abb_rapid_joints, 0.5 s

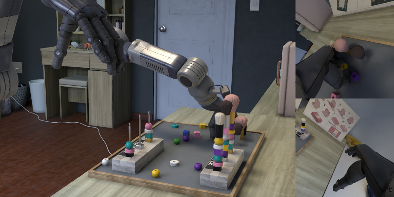R joints 0 28 12 119 2 -111 -12, 460 -244 1098, 0 0 -100, 100 0 0, 96, tips 15 -12 123, 21 106 124, 4 106 125, -13 107 122, -28 104 102. L joints 33 36 -59 53 -7 -66 81, 577 331 807, 0 0 -100, -55 -83 0, 8, tips 17 -30 106, 18 -62 107, 6 -43 72, -10 -40 64, -21 -40 58. Torso joints 699. Base. Camera 822 -856 1198, -37 90 -22, 92 38 1
T_ROB_R: MoveAbsJ [-0.1,28.1,12.4,119.3,1.9,-110.6,-11.6], vmax, fine, tool0;
T_ROB_R: g_MoveTo 96.0;
T_ROB_R: Set_thumb [14.9,-12.0,123.1];
T_ROB_R: Set_index [21.1,105.6,124.2];
T_ROB_R: Set_middle [3.9,106.3,125.3];
T_ROB_R: Set_ring [-12.5,106.7,121.6];
T_ROB_R: Set_little [-28.2,104.3,102.2];
T_ROB_L: MoveAbsJ [32.7,36.2,-58.8,53.1,-6.6,-65.9,81.3], vmax, fine, tool0;
T_ROB_L: g_MoveTo 7.8;
T_ROB_L: Set_thumb [17.0,-29.8,105.6];
T_ROB_L: Set_index [18.0,-61.7,106.8];
T_ROB_L: Set_middle [6.4,-43.3,72.5];
T_ROB_L: Set_ring [-10.0,-40.1,64.2];
T_ROB_L: Set_little [-21.3,-39.6,58.1];
Set_torso [698.6];
Set_base [0.0,0.0,0.0];

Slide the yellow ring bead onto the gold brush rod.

T_ROB_R: MoveAbsJ [-0.1,28.2,12.4,119.4,1.9,-110.8,-11.6], vmax, fine, tool0;
T_ROB_L: MoveAbsJ [35.5,35.8,-60.3,59.9,-5.9,-70.8,79.3], vmax, fine, tool0;
T_ROB_L: g_MoveTo 3.8;
T_ROB_L: Set_thumb [17.1,-31.0,104.8];
T_ROB_L: Set_index [18.9,-58.0,106.4];
T_ROB_L: Set_middle [6.5,-43.4,66.7];
T_ROB_L: Set_ring [-9.9,-39.8,58.6];
T_ROB_L: Set_little [-20.3,-40.6,54.7];
Set_base [-0.1,0.0,0.0];
